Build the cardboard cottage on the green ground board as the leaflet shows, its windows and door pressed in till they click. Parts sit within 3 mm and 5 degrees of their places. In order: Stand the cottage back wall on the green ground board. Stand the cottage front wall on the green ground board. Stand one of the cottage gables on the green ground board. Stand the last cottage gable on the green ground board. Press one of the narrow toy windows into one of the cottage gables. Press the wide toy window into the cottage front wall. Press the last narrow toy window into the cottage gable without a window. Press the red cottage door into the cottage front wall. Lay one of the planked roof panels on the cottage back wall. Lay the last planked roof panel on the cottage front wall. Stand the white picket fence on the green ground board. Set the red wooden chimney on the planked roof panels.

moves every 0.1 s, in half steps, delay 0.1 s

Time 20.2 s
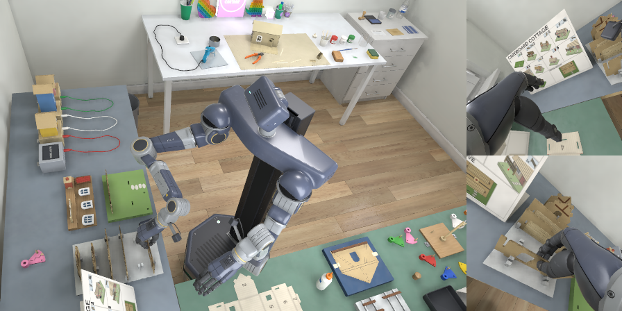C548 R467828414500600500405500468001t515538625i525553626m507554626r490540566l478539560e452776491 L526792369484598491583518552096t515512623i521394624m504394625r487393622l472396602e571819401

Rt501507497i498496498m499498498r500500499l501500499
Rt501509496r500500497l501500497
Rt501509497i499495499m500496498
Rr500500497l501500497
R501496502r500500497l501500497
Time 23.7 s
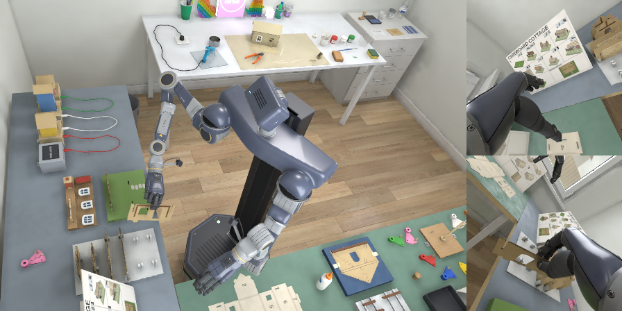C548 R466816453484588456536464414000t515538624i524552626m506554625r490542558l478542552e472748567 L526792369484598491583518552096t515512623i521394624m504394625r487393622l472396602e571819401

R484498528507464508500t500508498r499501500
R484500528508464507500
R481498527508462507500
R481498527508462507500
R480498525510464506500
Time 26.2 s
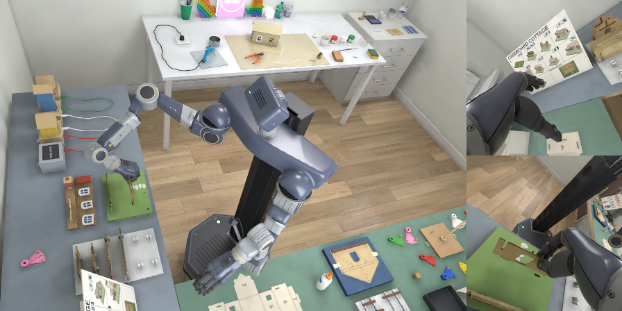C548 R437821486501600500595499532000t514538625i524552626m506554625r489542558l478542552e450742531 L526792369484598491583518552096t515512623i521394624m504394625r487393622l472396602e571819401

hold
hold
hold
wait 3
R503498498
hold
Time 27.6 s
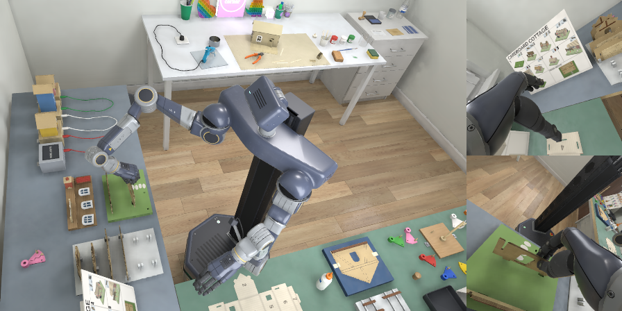C548 R437823486501600501596499529000t514538625i524552626m506554625r489542558l478542552e450744531 L526792369484598491583518552096t515512623i521394624m504394625r487393622l472396602e571819401

R502502499502510496500
R503500501502506499500
hold
R503498501500502500500
hold
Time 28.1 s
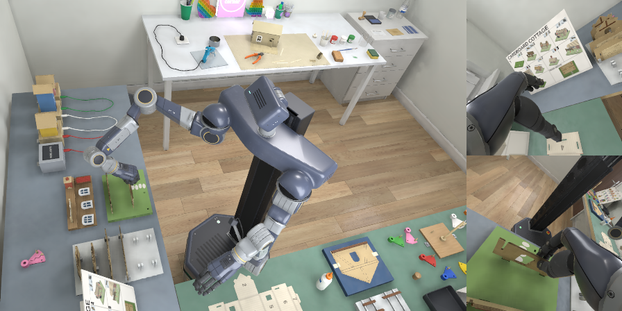C548 R437824486503600503597496523000t514538625i524552626m506554625r489542558l478542552e450744531 L526792369484598491583518552096t515512623i521394624m504394625r487393622l472396602e571819401

R502498499500500500500
hold
R502500499
R502502499
R502506499t502508497
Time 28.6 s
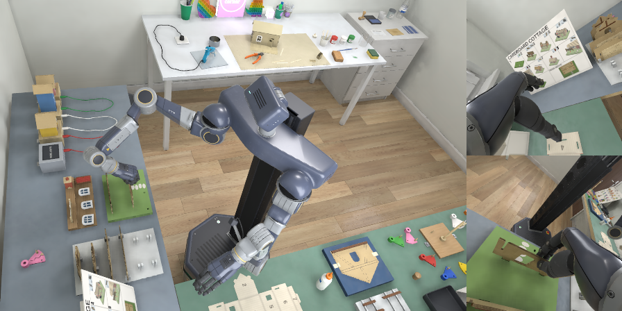C548 R437824485503600503597496523000t514538625i524552626m506554625r489542558l478542552e450745530 L526792369484598491583518552096t515512623i521394624m504394625r487393622l472396602e571819401

R503510501
R503514501
R503514501
R503508501
hold
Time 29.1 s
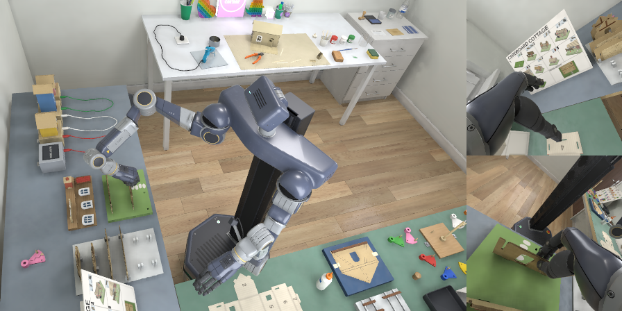C548 R437827485504600503597496523000t515538624i524552626m506554625r489542558l478542552e449747530 L526792369484598491583518552096t515512623i521394624m504394625r487393622l472396602e571819401

hold
Rt501506498i499497499m500497499
Rt500502500i500499500m500499500
Rt500499500i500501500m500501500
Rt500498500i500502500m500502500
Rt500497500i500504500m500504500
Rt500496500i500505500m500505500
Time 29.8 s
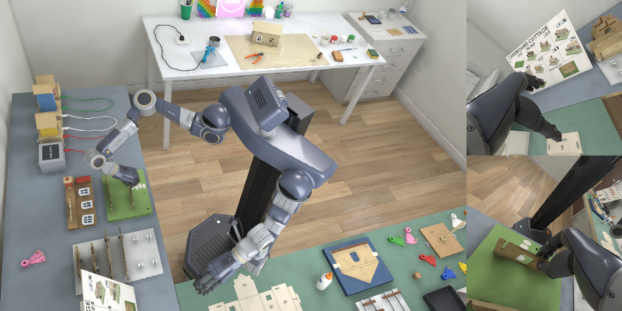C548 R437827485503600503597496523003t514536625i524554626m507556625r489542558l478542552e449747530 L526792369484598491583518552096t515512623i521394624m504394625r487393622l472396602e571819401

Rt500495500i500508500m500506500r500498503l500499502
Rr500498504l501497503
Rt501498500r500499503l500499503
Rr500500502l500500502
Rr500500502l500500502
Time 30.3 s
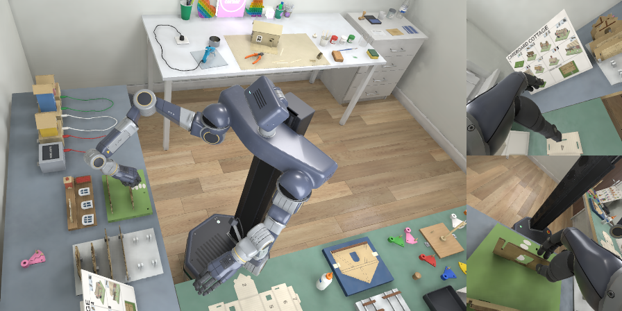C548 R437827485503600503597496523016t515531625i524562626m507562625r490541562l478540556e449747530 L526792369484598491583518552096t515512623i521394624m504394625r487393622l472396602e571819401

hold
Rr500500502l501500502
Rr500500502
Rr500500502l500500502
Rr500500502
R502488499l500500501
R502472499l501500501
R503456501
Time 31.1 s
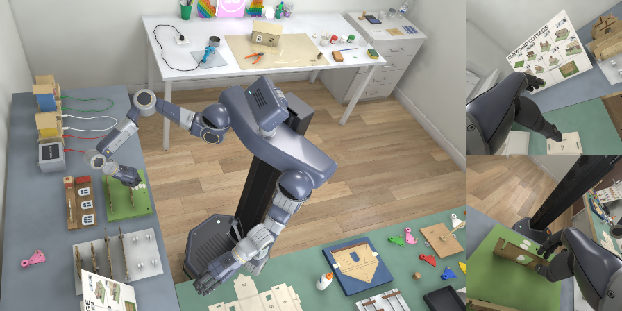C548 R437826485503600503597496523016t515531625i524562626m507562625r490540566l478540559e450745530 L526792369484598491583518552096t515512623i521394624m504394625r487393622l472396602e571819401

R503448501
R503450501
R503460501e503490505
R503476501
hold
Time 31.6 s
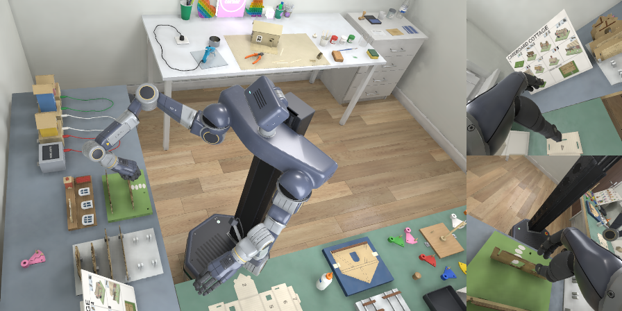C548 R437814485503600503597496523016t515531625i524562626m507562625r490541566l479539560e451740532 L526792369484598491583518552096t515512623i521394624m504394625r487393622l472396602e572819401

hold
hold
R502496499 L503496501
R502486499e498490497 L503486501e504488495
R503472501e499474498 L503472501e505472497
R503458501e499462498 L503460501e502460499
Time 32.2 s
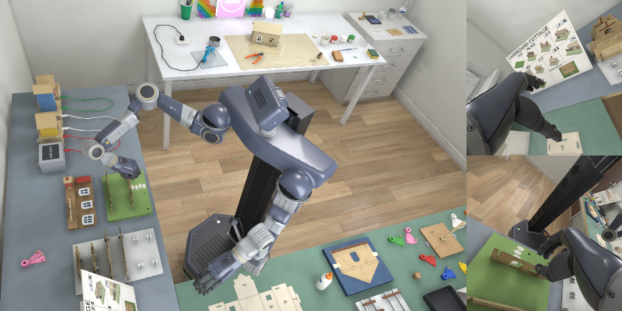C548 R437812485504600503597496523016t515531625i524562626m507562625r490541566l479539560e451737532 L526789369484598491583518552096t515512623i521394624m504394625r487393622l472396602e572816400

R503448501e499456498 L503450501e494454494
R501446502e501454497 L503448501e501450486
R501454502e499458498 L502454499e502456492
R503460501e499462498 L502460499e500460500
R504460500e498462497 L503460501e500460500
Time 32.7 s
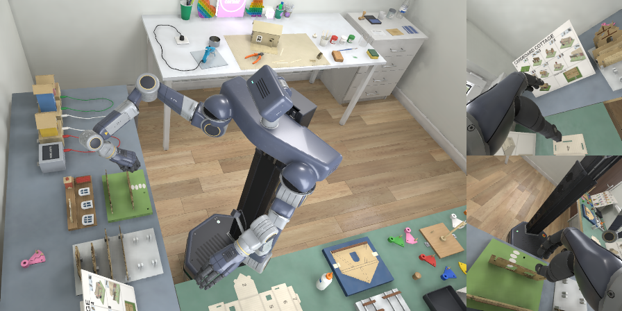C548 R437799485503600503597496523016t515531625i524562626m507562625r490541566l479539560e451725532 L526777369484598491583518553096t515512623i521394624m504394625r487393622l472396602e572803398

R503460501e498462497 L503460501e501460502
R503458501e498460497 L503458501e503458498
R503460501e498462497 L503460501e499460503
R502458499e498462497 L503458501e498460501
R502460499e498462497 L503460501e498460504
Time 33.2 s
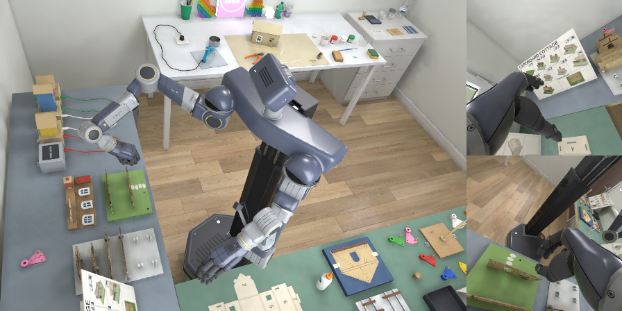C548 R437788485503600503597496523016t515531625i524562626m507562625r490541566l479539560e451714532 L526766369484598491583518552096t515512623i521394624m504394625r487393622l472396602e572792398

R503462501e498462497 L503462501e496462509
R503468501e498466497 L503470501e503468514
R503480501e498480497 L503482501e506480510
hold
hold
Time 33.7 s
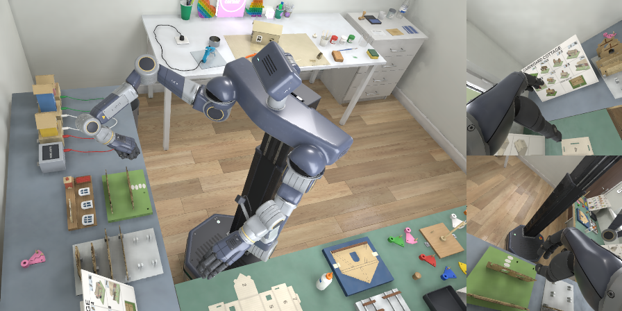C548 R437781485503600503597496523016t515531625i524562626m507562625r490541566l479539560e451707532 L526758369484598491583518552096t515512623i521394624m504394625r487393622l472396602e572786400

hold
hold
L504498500
R502502496497506499500t500499500i500501500m500501500
R498510485494518497500
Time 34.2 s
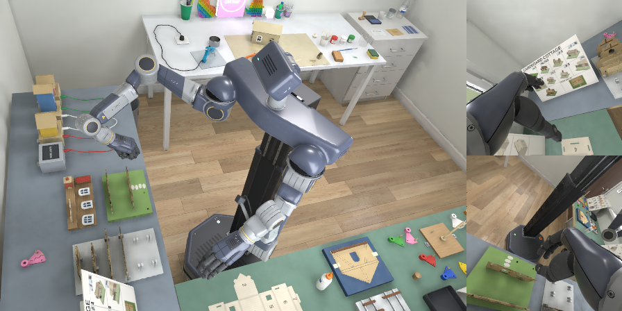C548 R437781485504600502597496522016t515531625i524562626m507562625r490541566l479539560e451708532 L526758369484598491583518552096t515512623i521394624m504394625r487393622l472396602e572786400

R494516478490526494500
R493520472487530493500
R492520470487532493500
R492520470488534495500
R495520471488534495500
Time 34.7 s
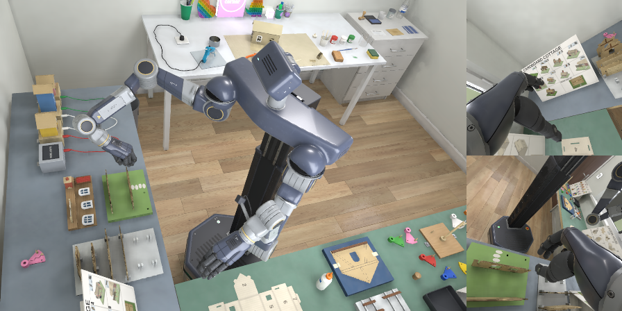C548 R434786478508599491600491497018t515530625i524563626m507563625r490541566l479539560e450715534 L526758369484598491583518552096t515512623i521394624m504394625r487393622l472396602e572786400

R495520471487534493500
R494520469485534494500
R494520469486534496500
R495520471488534495500
R495518471490534494500
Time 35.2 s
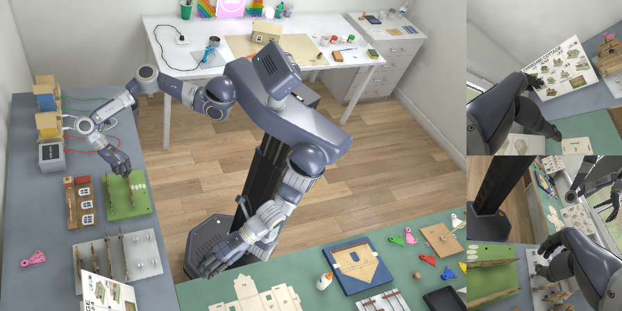C548 R432792469508597477593484466018t515530625i524563626m507563625r490541566l479539560e452724538 L526758369484598491583518552096t515512623i521394624m504394625r487393622l472396602e572785400

R496518468487534493500
R496518468488534495500
R496518468488536495500
R495518471490536494500
R497518470490534494500
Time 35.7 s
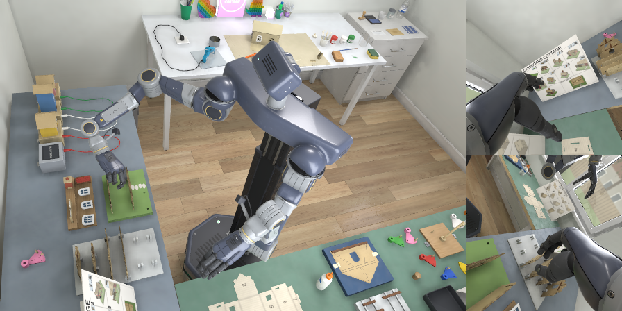C548 R430797460504594465576474440018t515530625i524563626m507563625r490541566l479539560e455732543 L526758369484598491583518552096t515512623i521394624m504394625r487393622l472396602e572785400

R496516468490534494500
R496516468490534494500
R496516468491536496500
R496516468491536496500
R497516470492534493500
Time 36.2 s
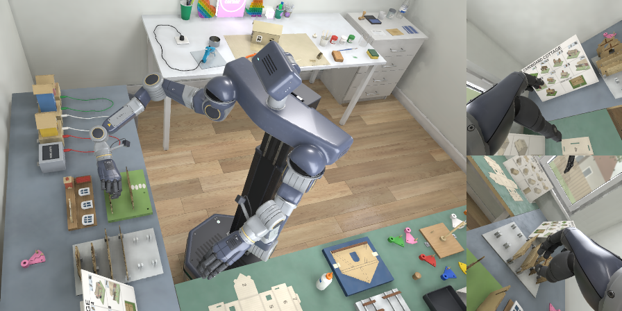C548 R427802450496590457551465422018t515530625i524563626m507563625r490541566l479539560e458740548 L526758369484598491583518552096t515512623i521394624m504394625r487393622l472396602e572785400

R497516467492534493500
R497514467493536495500
R497514467493536495500
R497512467493536495500
R496512465494536494500
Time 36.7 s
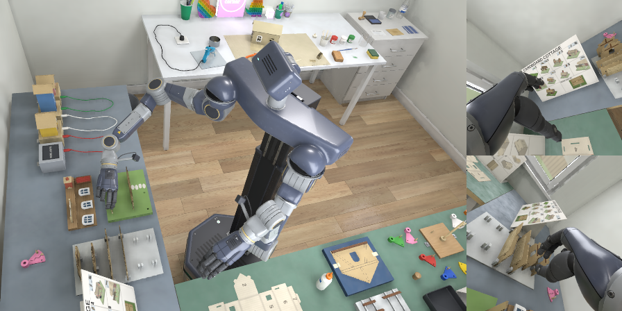C548 R425807441487588453521456412018t515530625i524563626m507563625r490541566l479539560e462747549 L526758369484598491583518552096t515512623i521394624m504394625r487393622l472396602e572785400

R495512466496536493500
R496512465496534493500
R498510464496534493500
R496510465496536493500
R495508464496536493500
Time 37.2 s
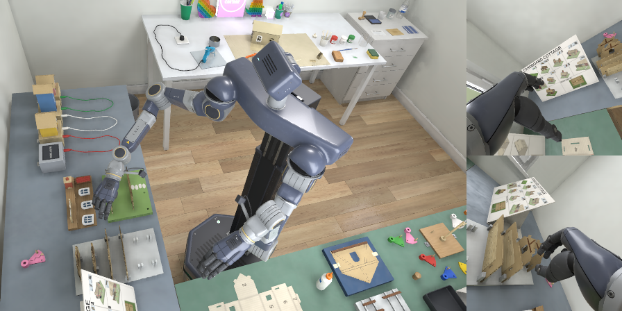C548 R423810432478587456488453413018t515530625i524563626m507563625r490541566l479539560e461750544 L526758369484598491583518552096t515512623i521394624m504394625r487393622l472396602e572785400

R496506465498536492500
R498504464500536491500
R495504464501536490500
R495504464501534490500
R494500465504534491500
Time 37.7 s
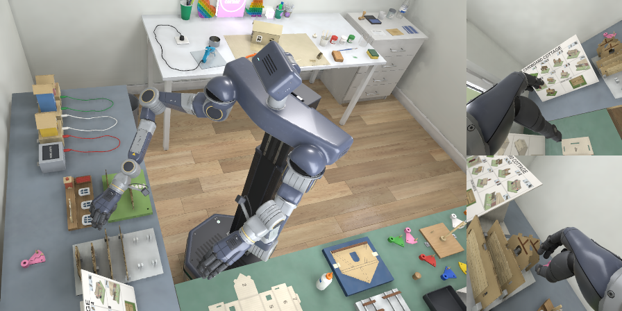C548 R421813422473589463456455423018t515530625i524563626m507563625r490541566l479539560e454748531 L526758369484598491583518552096t515512623i521394624m504394625r487393622l472396602e572785400

R495498466505534488500
R496496465505534488500
R496494465507534487500e485480421
R496494465507532484500e488474422
R495490466509532483500
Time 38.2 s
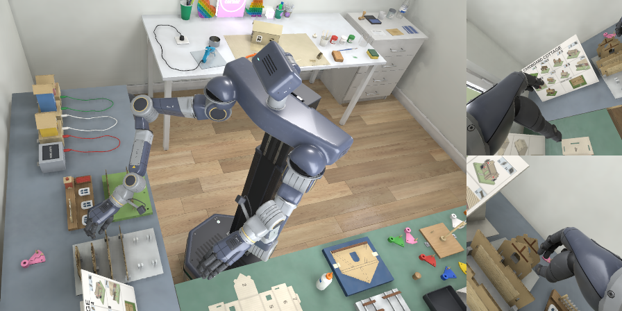C548 R419813413474594476428465439018t515530625i524563626m507563625r490541566l479539560e449742512 L526758369484598491583518552096t515512623i521394624m504394625r487393622l472396602e572786400

R496486465511530482500
R497484467512528481500
R498482471512524481500
R498482476511520482500
R498484480509516483500
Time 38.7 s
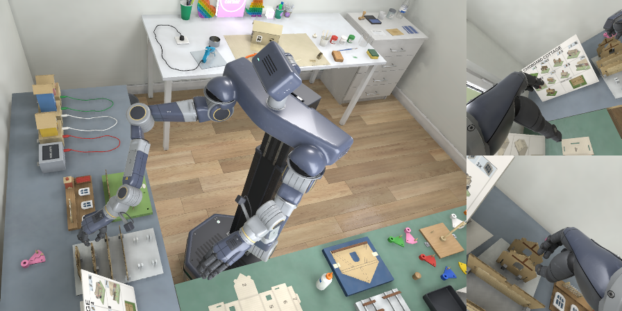C548 R418809404487599492411485458018t515530625i524563626m507563625r490541566l479539560e450737494 L526758369484598491583518552096t515512623i521394624m504394625r487393622l472396602e572786400

R500488484510514485500
R500502488508512486500
R500522488506508490500
R501526493505506493500e514508472
R502514499
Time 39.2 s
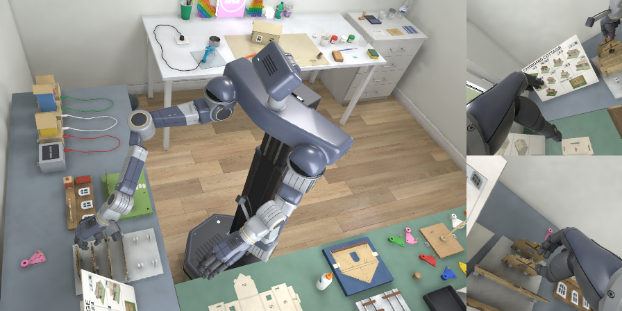C548 R419811400500600500405500467018t515530625i524563626m507563625r490541566l479539560e453738485 L526758369484598491583518552096t515512623i521394624m504394625r487393622l472396602e572785400

hold
hold
hold
hold
hold
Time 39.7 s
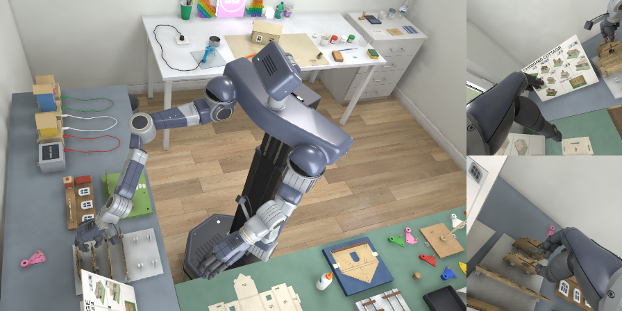C548 R418812400500600501405500468018t515530625i524563626m507563625r490541566l479539560e453737485 L526758369484598491583518552096t515512623i521394624m504394625r487393622l472396602e572785400

R499498503
hold
R501498502
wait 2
R500514500
R499530498
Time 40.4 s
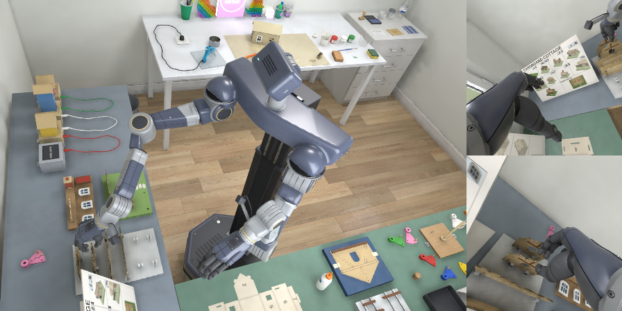C548 R418813400500600500405500468018t515530625i524563626m507563625r490541566l479539560e453738484 L526758369484598491583518552096t515512623i521394624m504394625r487393622l472396602e572785400

R499536498
R500534500
R501530502
R502526503498500501500
R503514501
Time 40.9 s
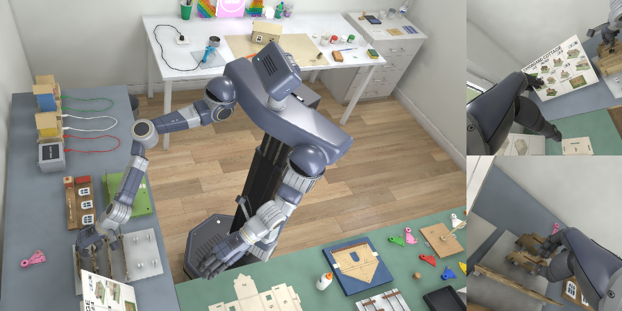C548 R418822400500600500405500468018t515530625i524563626m507563625r490541566l479539560e456744482 L526758369484598491583518552096t515512623i521394624m504394625r487393622l472396602e572785400

R503504501
hold
Rt500505500i500494500m500495500
Rt500506500
Rt500506500i499493500m500494500
Rt500506500i499493500m500494500
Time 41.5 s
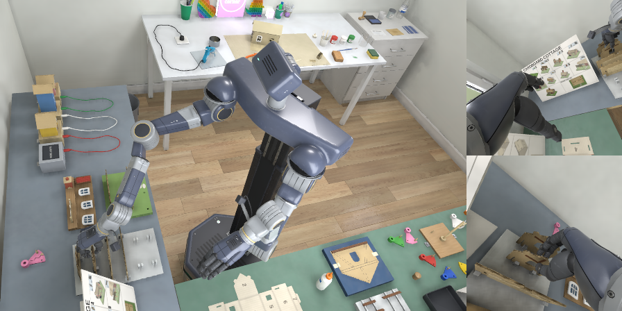C548 R418823400500600500405500468009t515535625i524558626m507559626r490541566l479539560e456744482 L526758369484598491583518552096t515512623i521394624m504394625r487393622l472396602e572785400

Rt500505500i500493500m500494500
Rt500506500i500495499m500494500
Rt500504499m500499499
Rt501509497i499495498m499498498r500500498l500500499
Rt501512495i498494498m499496497r500500497l500500497
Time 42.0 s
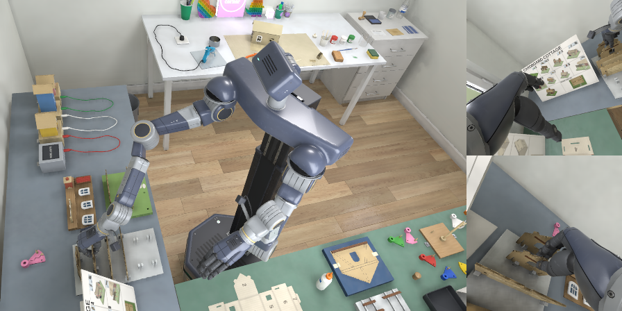C548 R418823400500600500405500468000t515538625i524553626m507554626r490541566l479539560e456744482 L526758369484598491583518552096t515512623i521394624m504394625r487393622l472396602e572785400

Rl501500497
Rt501510496i498493497r500500497
Rr500500497l501501498
Rl500500498
R501496502i498494498r500500497l500500498
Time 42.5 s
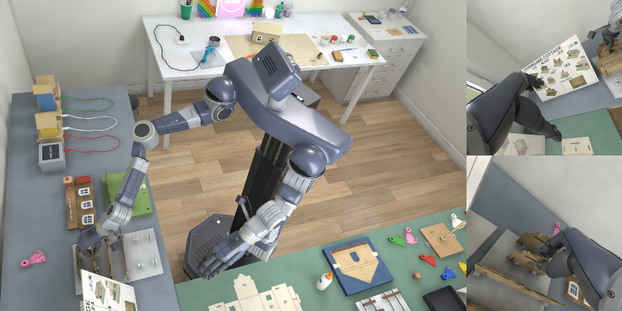C548 R418823400500600500405500468000t515539624i524552626m506553625r490540561l479540555e456744482 L526758369484598491583518552096t515512623i521394624m504394625r487393622l472396602e572785400

R501480502l500500498
R501462502r500501497l500501498e491476505
R500448504500498500500e487470510
R499444510500496500500r500501498l500501498e485470518
R495450516499490498500
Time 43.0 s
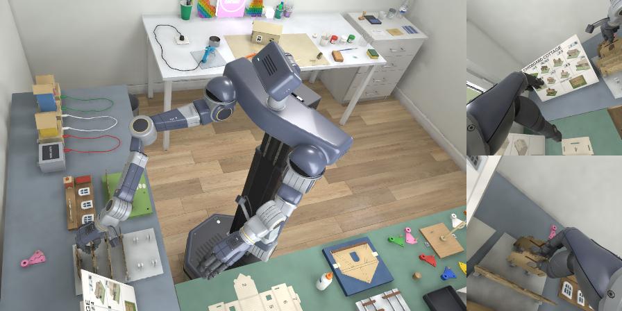C548 R418813400500600500406500467000t515539624i524552626m506553625r490541558l478541552e453738485 L526758369484598491583518552096t515512623i521394624m504394625r487393622l472396602e572786400

R490460527498484497500
R487468535498480497500r500501499l500501499
R484472541498478497500
R484470548498472497500
R484468557498466497500e487484579
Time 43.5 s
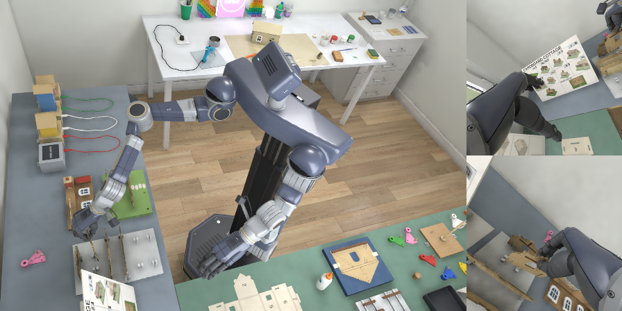C548 R414804410503600499414502449000t515539624i524552626m506553625r490542556l478542551e448734501 L526758369484598491583518552096t515512623i521394624m504394625r487393622l472396602e572785400

R485470566498464497500e491482581
R487470570498464497500
R491474569498464497500
R494474570499464498500
R497478575499462498500
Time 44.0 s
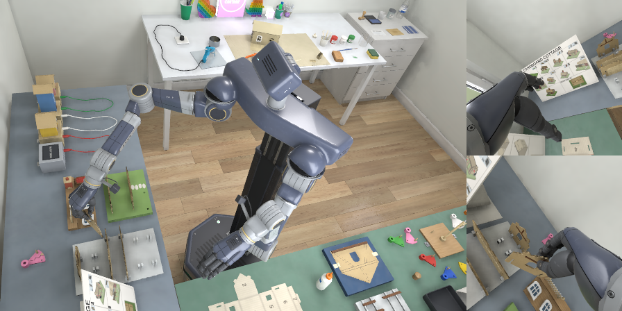C548 R410797428506600498436502423000t515539624i524552626m506553625r490542556l478542551e448732524 L526758369484598491583518552096t515512623i521394624m504394625r487393622l472396602e572786400

R498478577499462498500
R501482580500464500500e520512564
R505484582500464500500e523512561
R508486583500462500500e524514555
R509488585498462501500
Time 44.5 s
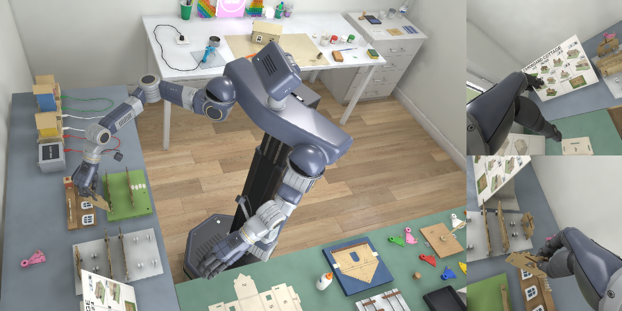C548 R410792450506600499466501406000t515539624i524552626m506553625r490542556l478542551e454735542 L526758369484598491583518552096t515512623i521394624m504394625r487393622l472396602e572786400

R514490589498462501500
R515492591501462502500
R517492591501464502500e527506540
R521494594501464502500e530504541
R523498597499464503500e532506540
